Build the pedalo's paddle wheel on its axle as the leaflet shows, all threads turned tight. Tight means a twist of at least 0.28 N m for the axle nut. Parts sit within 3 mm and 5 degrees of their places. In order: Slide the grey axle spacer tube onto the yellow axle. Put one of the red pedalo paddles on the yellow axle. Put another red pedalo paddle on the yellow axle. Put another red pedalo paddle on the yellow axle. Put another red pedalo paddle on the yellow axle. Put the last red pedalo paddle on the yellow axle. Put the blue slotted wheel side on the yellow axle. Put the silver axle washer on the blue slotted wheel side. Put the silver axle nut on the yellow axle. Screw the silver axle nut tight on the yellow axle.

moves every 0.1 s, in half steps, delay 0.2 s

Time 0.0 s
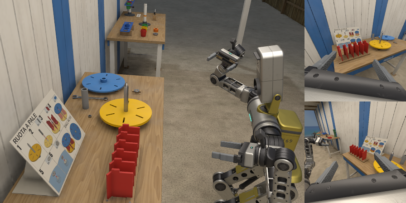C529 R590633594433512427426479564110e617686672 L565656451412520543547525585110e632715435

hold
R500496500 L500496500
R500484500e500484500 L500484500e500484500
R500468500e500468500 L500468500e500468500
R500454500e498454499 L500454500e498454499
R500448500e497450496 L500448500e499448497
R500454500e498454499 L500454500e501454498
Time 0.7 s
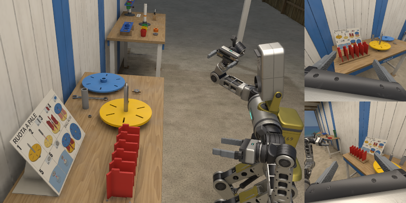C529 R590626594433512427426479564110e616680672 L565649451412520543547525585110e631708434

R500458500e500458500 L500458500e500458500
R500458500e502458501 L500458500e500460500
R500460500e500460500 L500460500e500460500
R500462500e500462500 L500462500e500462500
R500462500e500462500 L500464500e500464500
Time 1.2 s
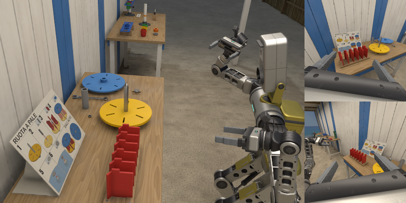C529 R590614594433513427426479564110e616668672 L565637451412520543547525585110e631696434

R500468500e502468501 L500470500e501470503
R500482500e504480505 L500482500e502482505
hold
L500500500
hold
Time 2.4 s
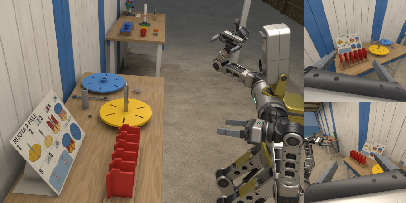C529 R590608594433512427426479564110e617661673 L565631451412520543547525585110e632690435

L490508513505504496500e484506505
R500500500 L489510517506506494500e486504504
L486510522505508491500e485500503
L486510524505508491500e482498504
L484512528505510491500e482500504
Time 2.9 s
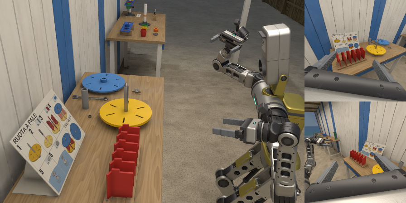C529 R590608594433512427426479564110e617661673 L563633455415523548552519583110e628690435

L483514531506512490500e478502506
L482514536505512487500e477498505
L483514539505512487500e476498507
L484514541506512485500e476496507
L484514546504514484500e473494508
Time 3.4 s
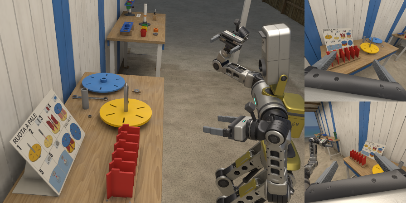C529 R590608594433512427426479564110e617661673 L558637464423528558562509578110e622689437

L485514549503514483500e471492507
L485514551503514483500e470490509
L487514552501514482500e470488509
L489514553499514481500e467484509
L492512555497514480500e467482509
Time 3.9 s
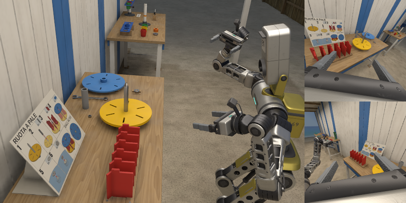C529 R590608594433512427426479564110e617661673 L554641478438538568573495568110e615687439

L494512556495514481500e466478511
L497514555493512480500e468480512
L498514554493510480500e472476510
L499514552491510479500
L502514549489508478500
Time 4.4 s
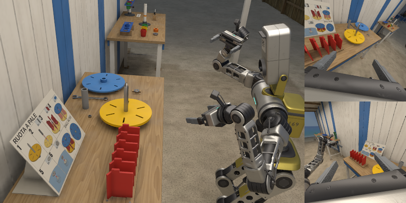C529 R590608594433512427426479564110e617661673 L552644492453551572578485561110e606681442

L504514546487506479500e476466510
L505516541486504481500e483464506
L506516535484502480500e482462508
L508516532482502479500e481462510
L508516527481500480500e484458507
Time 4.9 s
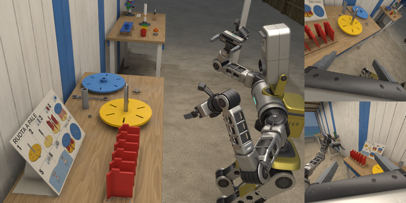C529 R590608594433512427426478564110e617661673 L553648504469567567578477559110e600672444

Re498502499 L509516521480496482500e493458505
Re500500500 L508516514480494482500e494458506
L509516509479492484500e497456505
L507514504479488484500e496460507
L507512499479488484500e499460506
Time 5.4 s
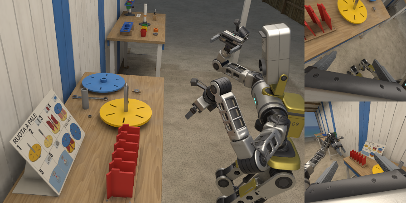C529 R590608594433512427426478564110e617661673 L555653510481583553571475565110e597660446

L506514494479486484500e506460501
L506512490480484487500e509462500
L507510483481484489500e512464500
L506508481481484489500e511466501
L507506479482482488500e511468501
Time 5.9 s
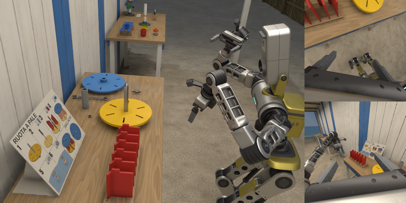C529 R590608594433512427426479564110e617661673 L557656509488593534559480578110e599650447

L507506479483482489500e511470501
L506504476484482491500e514472499
L506504473486482492500e517474498
L506502473488482493500e517476498
L507500474488482493500e514478499
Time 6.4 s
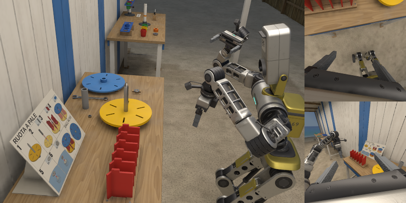C529 R590608594433512427426479564110e617661673 L559658502493599515541489590110e602642447

L506500476490482494500e514480499
L506500476490484494500e514482499
L505500478491486495500e514484499
L506500481493488496500e513486498
L505500482495488497500e510490499
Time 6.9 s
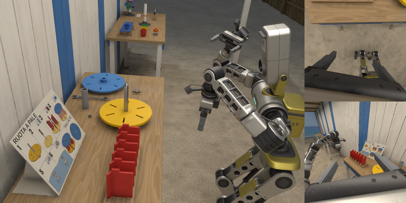C529 R590608594433512427426479564110e617661673 L560658496497600506527495596110e606637446

L506500485495490497500e510492499
L504500489495492497500e507492499
L502498492497494498500e504494500
L501500494498496499500e504496500
L502500497
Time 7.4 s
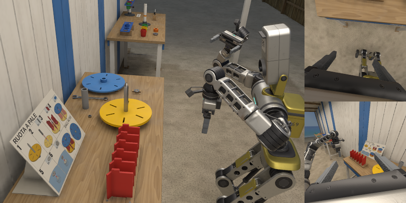C529 R590608594433512427426479564110e617661673 L562658492500600500517500598110e608634446

hold
hold
hold
B502500497
B506500488
B512500475
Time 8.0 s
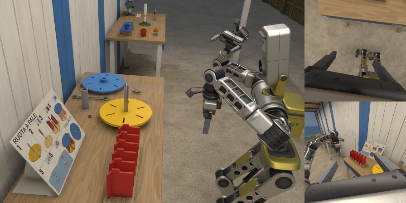C529 R590608594433512427426479564110e617661673 L562658491500600500517500599110e608634446

B519499463
L496500503 B525499452
R498500503 B529499443
B533498435
B536497429
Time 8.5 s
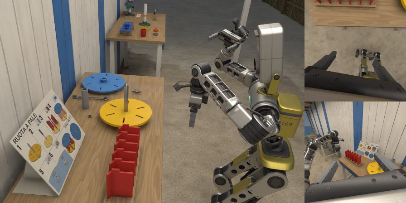C529 R587608605424512436435478573110e624661681 L545658507500600500529500596110e582634459

R501502503 B538497425
L501500503 B538497423
B538497423
B538498425
L500500500 B536498430
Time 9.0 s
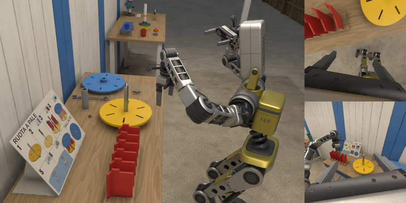C529 R584608631410512459457479588110e641661694 L517658548500600500554500584110e539634492

B532498436
B528498444
B523499453
B518499464
R499500497 B512500476
